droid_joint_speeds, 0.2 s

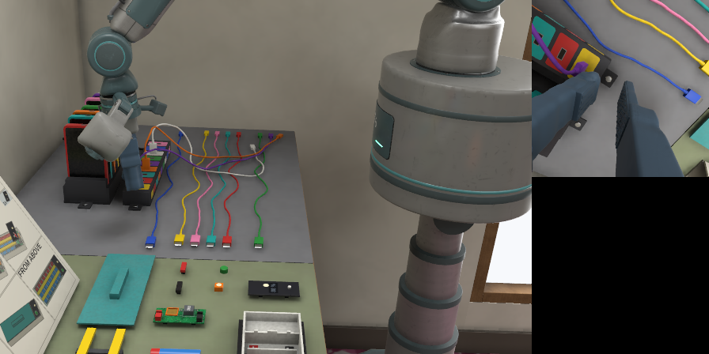R joints -12 66 74 0 46 -6, 648 127 64, -11 -2 -99, -29 96 1, 25. Torso joints 325. Base. Camera 444 1159 539, -4 -91 -40, -100 2 4

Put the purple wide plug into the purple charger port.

[-0.01, -0.06, 0.19, -0.09, -0.25, -1.36, 0.72, 0.000, 0.000, 0.000, 0.00]
